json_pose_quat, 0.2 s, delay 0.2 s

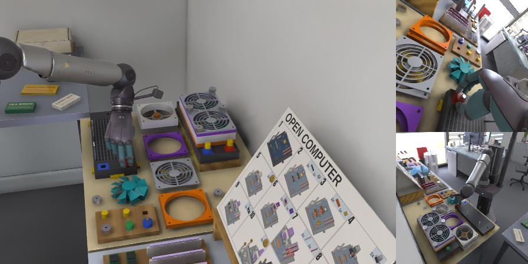R 530 71 45, 0 0 -100, -40 -91 0, 17, tips 11 32 123, 25 62 125, 6 65 126, -10 43 56, -22 42 51. Base. Camera 246 -1001 848, 36 76 -54, 91 -41 2
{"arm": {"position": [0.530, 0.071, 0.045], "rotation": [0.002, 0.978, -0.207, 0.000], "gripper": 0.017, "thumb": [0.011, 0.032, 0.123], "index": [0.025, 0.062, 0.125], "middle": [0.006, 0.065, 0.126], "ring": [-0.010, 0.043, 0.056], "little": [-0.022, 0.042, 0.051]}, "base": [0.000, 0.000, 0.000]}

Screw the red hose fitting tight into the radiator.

{"arm": {"rotation": [0.001, 0.978, -0.209, 0.000], "gripper": 0.035, "thumb": [0.013, 0.020, 0.124], "index": [0.025, 0.073, 0.125], "middle": [0.007, 0.075, 0.125], "ring": [-0.010, 0.043, 0.059], "little": [-0.022, 0.041, 0.055]}}
